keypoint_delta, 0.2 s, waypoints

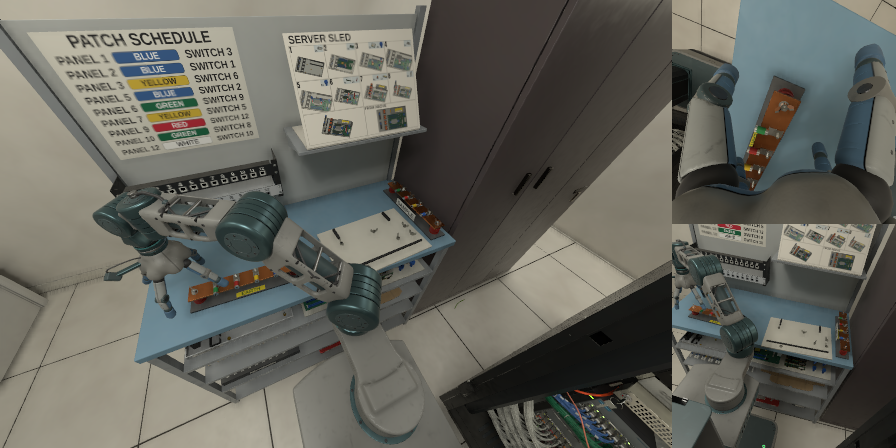R -425 566 337, 0 100 0, 3 0 100, 146, tips 0 -86 160, 112 0 148, 0 79 163, -109 0 150. Base. Camera 675, 0 70 71, 100 0 0

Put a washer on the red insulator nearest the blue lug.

R504497501500500491501500509t500502497i512500490m500505495r486500489 B500500500
